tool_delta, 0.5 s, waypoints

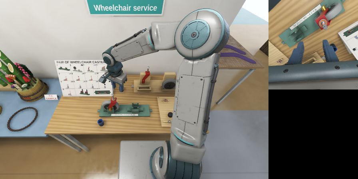R -97 531 441, 0 100 1, -87 0 50, 42. Base. Head 0 51. Camera 799, 0 78 63, 100 0 0

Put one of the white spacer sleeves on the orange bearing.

R401339516501501500493 B500500500
